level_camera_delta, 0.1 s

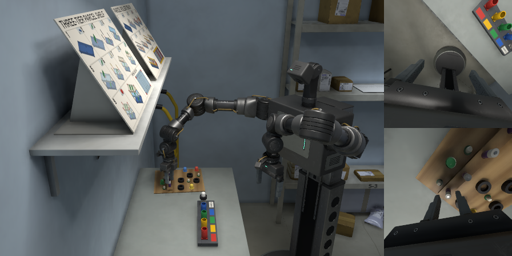R -135 996 1693, 0 100 0, 50 0 87, 36. L 316 774 1249, 0 100 0, -50 0 87, 110. Base. Camera 1060, 0 37 93, 100 1 0

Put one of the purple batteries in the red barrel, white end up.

R501503500 L500500500 B500500500
